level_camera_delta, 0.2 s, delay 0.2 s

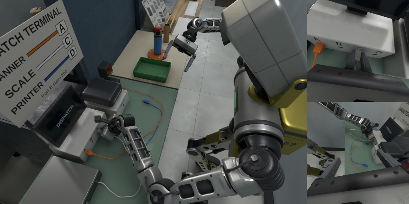R 108 512 644, -46 49 -74, -87 -42 26, 110. L -248 725 396, -67 71 20, 28 0 96, 17. Base. Camera 778, 0 78 62, 100 0 0

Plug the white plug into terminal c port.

R502500505 L501500499500500500483 B500500500
